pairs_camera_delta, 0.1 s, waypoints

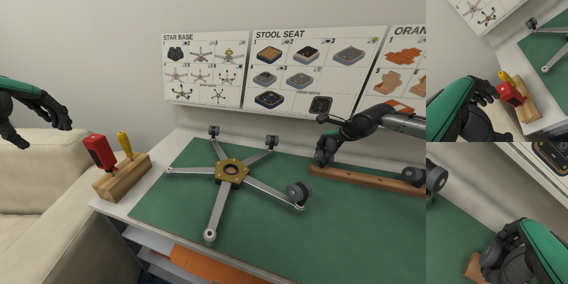R 427 55 558, -5 87 48, 32 -45 84, 41, tips 17 18 124, 20 75 125, 3 74 125, -13 74 121, -28 71 109. L -364 -20 308, 1 84 53, -20 52 -83, 62, tips 15 -8 124, 21 -85 126, 4 -85 125, -12 -86 122, -27 -88 109. Base. Head 0 20. Camera 433, 0 -84 -54

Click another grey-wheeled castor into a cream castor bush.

R: position x=+0 y=-17 z=-11 rotation rx=+0.2 ry=+0.0 rz=+0.0 grip=-14 thumb thumb_x=+0 thumb_y=+34 thumb_z=-11 index index_x=+0 index_y=-20 index_z=-5 middle middle_x=+1 middle_y=-11 middle_z=-3 ring ring_x=+0 ring_y=-5 ring_z=-1 little little_x=+0 little_y=-1 little_z=+0 | L: position x=-1 y=+1 z=-1 rotation rx=+0.0 ry=-0.1 rz=+0.1 grip=-1 thumb thumb_x=-1 thumb_y=+1 thumb_z=+0 index index_x=+0 index_y=+0 index_z=+0 middle middle_x=+0 middle_y=+0 middle_z=+0 ring ring_x=+0 ring_y=+0 ring_z=+0 little little_x=+0 little_y=+1 little_z=+0 | base forward=+0 left=+0 turn_left=+0.0 | head pan=+0.4 tilt=-0.1
